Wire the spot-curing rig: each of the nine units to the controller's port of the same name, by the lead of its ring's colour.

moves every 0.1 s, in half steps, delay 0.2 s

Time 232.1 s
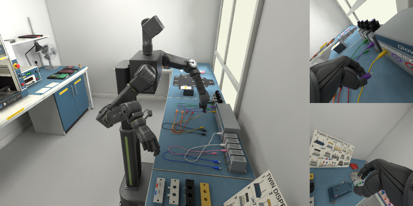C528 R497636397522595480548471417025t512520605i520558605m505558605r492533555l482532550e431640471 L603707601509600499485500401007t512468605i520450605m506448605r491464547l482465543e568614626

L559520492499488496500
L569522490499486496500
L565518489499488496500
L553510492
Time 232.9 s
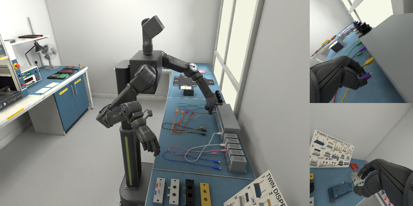C528 R497636397522595480548471417025t512520605i520558605m505558605r492533555l482532550e431640471 L617711599510599499494499400007t512468605i520450605m506448605r491464547l482465543e569620616

hold
hold
hold
L510498498502498499500
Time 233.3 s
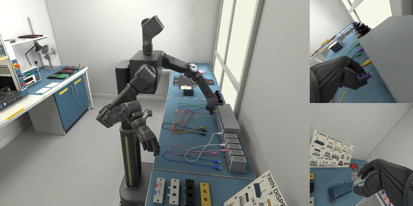C528 R497636397522595480548471417025t512520605i520558605m505558605r492533555l482532550e431640471 L618711599511599499494499400007t512468605i520450605m506448605r491464547l482465543e569620615

L518498497
L525498497
L521498498500498500500
L519498499
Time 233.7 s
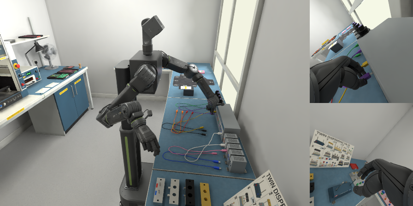C528 R497636397522595480548471417025t512520605i520558605m505558605r492533555l482532550e431640471 L620711598511599500494500400007t512468604i520450605m506448605r491464547l482465543e569621613

L514498499
L511498500499500498500t505479491i498512495m499509497
hold
hold
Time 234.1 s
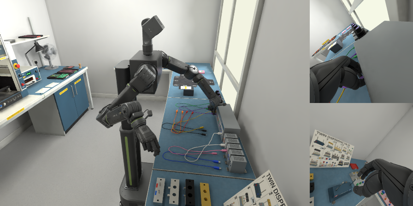C528 R497636397522595480548471417025t512520605i520558605m505558605r492533555l482532550e431640471 L623711598511599500495500400007t511468604i520450605m506448605r491464547l482465543e569622610

hold
L504500499t506475488i498515494m499512495
L507500497t508462476i497522489m499519490l500500501
L510498494t510456467i496526485m499523487
L512498493
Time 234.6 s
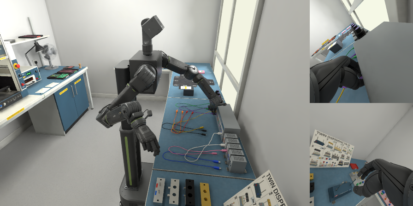C528 R497636397522595480548471417025t512520605i520558605m505558605r492533555l482532550e431640471 L623711598511599499495500400007t511468604i519450605m505448605r491464547l482465543e569622609

Li496527485
Ll500500499
hold
hold
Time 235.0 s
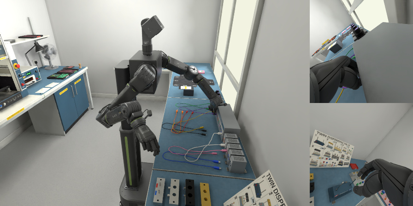C528 R496636397522595480548471417025t512520605i520558605m505558605r492533555l482532550e431640471 L624711597511599500495500400005t511467604i519450605m505448605r491464547l481465543e569623608

L511500496
L513500495
L516500492
L517498489
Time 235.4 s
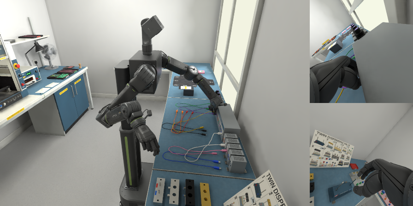C528 R496636397522595480548471417025t512520605i520558605m505558605r492533555l482532550e431640471 L624711597511599500496500400005t510467604i520450605m505448605r491464547l481465543e569623607

L517500489
L517498489
Lt510458467i496525487m499524485
hold
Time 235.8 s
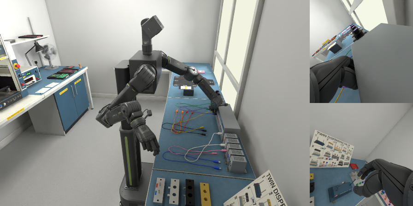C528 R496636398522595480548471417025t512520605i520558605m505558605r492533555l482532550e431640471 L625711597511599500496500400005t510466604i520449605m505448606r491464547l481465543e568624606

hold
hold
L507498495
L502498499
L497498503
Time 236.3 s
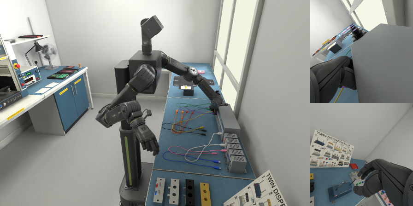C528 R496636398523595480548471417025t512520605i520558605m505558605r492533555l482532550e431640471 L626711597511599500496500400005t509465603i519449606m504447606r491464547l481465543e568624604

L495498504e506486515
hold
hold
hold
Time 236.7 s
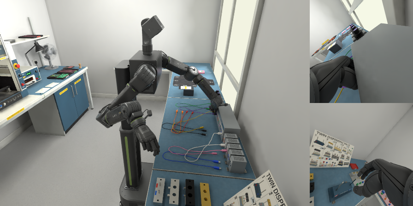C528 R497636397522595480548471417025t512520605i520558605m505558605r492533555l482532550e431640471 L625711597511599500495500400005t510466603i519449606m504447606r491464547l481465543e569623607

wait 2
Lt504475487i498514495m500513494
Lt499500500i500501500m500501500
Lt500501500i500499500m500499500
Lt500501500i500499500m499499500
